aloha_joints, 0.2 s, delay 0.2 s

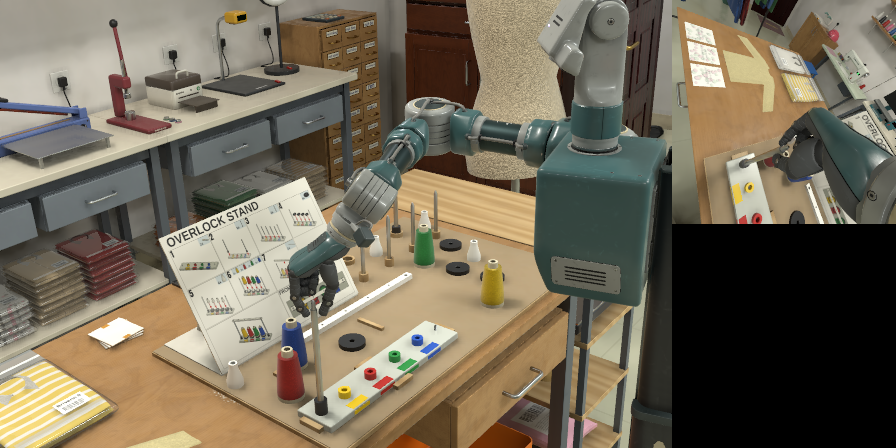R joints 93 7 -94 105 56 -73 74, 465 195 244, 0 0 -100, 86 51 0, 5, tips 16 33 124, 16 62 125, 6 44 70, -10 41 62, -22 41 56. Torso joints 766. Base. Camera -172 1251 941, 44 -80 -40, -89 -46 -6
[1.627, 0.130, -1.644, 1.832, 0.984, -1.269, 1.290, 0.06, 0.016, 0.033, 0.124, 0.016, 0.062, 0.125, 0.006, 0.044, 0.070, -0.010, 0.041, 0.062, -0.022, 0.041, 0.056, 0.766, 0.000, 0.000, 0.000]

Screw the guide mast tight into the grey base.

[1.626, 0.130, -1.644, 1.831, 0.984, -1.269, 1.290, 0.00, 0.005, 0.040, 0.124, 0.026, 0.056, 0.125, 0.006, 0.044, 0.070, -0.010, 0.041, 0.062, -0.021, 0.041, 0.055, 0.766, 0.000, 0.000, 0.000]
